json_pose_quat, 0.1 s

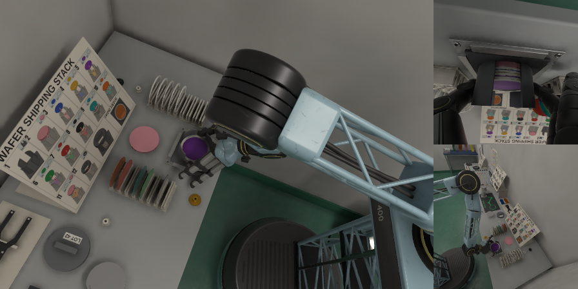R 565 -304 45, 70 -13 -70, 17 99 -1, 96, tips 0 -63 176, 30 115 165, 0 56 178, -30 114 165. Camera 640 159 1008, -13 -45 -88, -98 -9 19
{"arm": {"position": [0.565, -0.304, 0.045], "rotation": [0.386, 0.077, 0.919, -0.037], "gripper": 0.096, "thumb": [0.000, -0.063, 0.176], "index": [0.030, 0.115, 0.165], "middle": [0.000, 0.056, 0.178], "ring": [-0.030, 0.114, 0.165]}}

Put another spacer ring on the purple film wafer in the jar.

{"arm": {"position": [0.566, -0.304, 0.046], "gripper": 0.097, "thumb": [0.000, -0.064, 0.176], "index": [0.030, 0.117, 0.164], "ring": [-0.030, 0.115, 0.165]}}
